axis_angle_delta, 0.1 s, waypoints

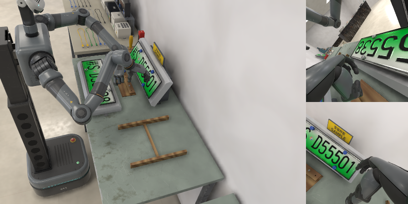R 560 -250 267, 1 9 -100, 100 1 1, 80, tips 17 -2 124, 28 95 125, 6 95 125, -17 95 121. L 510 -50 80, 10 -15 -98, 51 86 -8, 7, tips 17 -30 108, 25 -63 109, 6 -44 74, -13 -40 67. Base. Camera 129 -1348 1209, 33 65 -69, 92 -37 9

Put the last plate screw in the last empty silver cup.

right position: 0.0 0.0 0.0; rotation: 0.35 0.93 0.09 0.4; gripper: 8.1; thumb: 0.0 0.0 0.0; index: 0.0 0.0 0.0; middle: 0.0 0.0 0.0; ring: 0.0 0.0 0.0
left position: 5.8 0.9 -1.8; rotation: 0.01 -0.18 0.98 2.4; gripper: 0.8; thumb: 0.0 0.0 0.0; index: 0.0 0.0 0.0; middle: 0.0 0.0 0.0; ring: 0.0 0.0 -0.1
base: 0.0 0.0 0.0
